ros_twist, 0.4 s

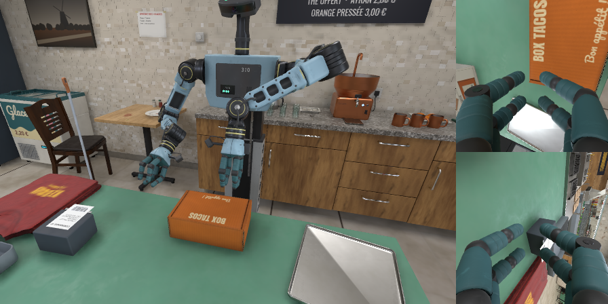R 502 -230 917, 83 -11 -54, 53 -9 84, 19, tips 18 -18 131, 19 17 130, -19 18 131, -19 -17 131. L 537 92 989, 37 2 -93, -93 -5 -38, 17, tips 19 17 131, 19 -17 131, -19 -15 131, -19 16 131. Base. Camera 1120 253 1364, -88 -25 -41, -29 96 2

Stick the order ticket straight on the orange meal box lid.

right_twist: {linear: {x: 0.084, y: -0.267, z: -0.003}, angular: {x: -0.18, y: -0.65, z: -0.38}}
right_gripper: {position: 0.020}
right_thumb: {thumb_x: 0.000, thumb_y: 0.000, thumb_z: 0.000}
right_index: {index_x: 0.000, index_y: 0.000, index_z: 0.000}
right_middle: {middle_x: 0.000, middle_y: 0.000, middle_z: 0.000}
right_ring: {ring_x: 0.000, ring_y: 0.000, ring_z: 0.000}
left_twist: {linear: {x: 0.001, y: 0.000, z: 0.000}, angular: {x: 0.00, y: 0.00, z: 0.00}}
left_gripper: {position: 0.005}
left_thumb: {thumb_x: 0.000, thumb_y: -0.012, thumb_z: 0.000}
left_index: {index_x: 0.000, index_y: 0.013, index_z: 0.000}
left_middle: {middle_x: 0.000, middle_y: 0.007, middle_z: 0.000}
left_ring: {ring_x: 0.000, ring_y: -0.011, ring_z: 0.000}
cmd_vel: {linear: {x: 0.000, y: 0.000}, angular: {z: 0.000}}
